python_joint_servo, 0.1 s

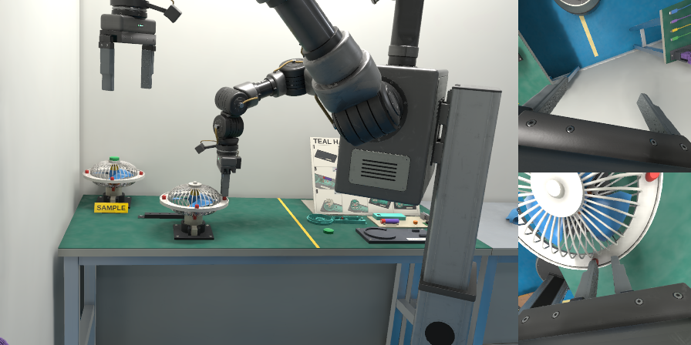R joints 96 25 -115 86 -68 7 -62, 574 -235 931, 0 0 -100, 54 -84 0, 22. L joints -30 147 39 89 -84 47 126, 497 392 1293, 0 0 -100, 0 100 0, 110. Torso joints 789. Base. Camera -111 1248 1368, 35 -91 -22, -92 -37 7
right.servo_j([1.676, 0.443, -2.004, 1.497, -1.192, 0.122, -1.085])
right.gripper.move(0.022)
left.servo_j([-0.519, 2.568, 0.684, 1.549, -1.468, 0.819, 2.193])
left.gripper.move(0.110)
torso.move(0.789)
base.move(0.000, 0.000, 0.000)

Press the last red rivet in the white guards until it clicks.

right.servo_j([1.662, 0.445, -2.009, 1.495, -1.182, 0.112, -1.090])
left.servo_j([-0.522, 2.572, 0.683, 1.544, -1.467, 0.820, 2.191])
